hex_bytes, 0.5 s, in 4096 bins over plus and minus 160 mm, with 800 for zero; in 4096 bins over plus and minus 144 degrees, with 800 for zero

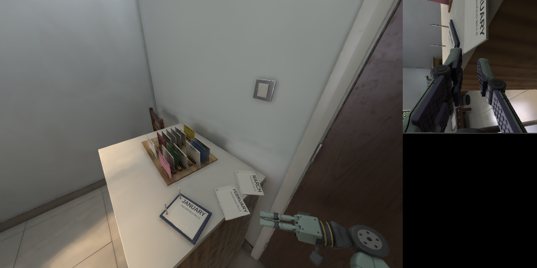R 233 514 261, -89 28 36, 34 94 9, 18. Base. Camera 551, 0 50 86, 100 0 0

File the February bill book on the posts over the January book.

87B98D8818B28A88A3D8D800800800
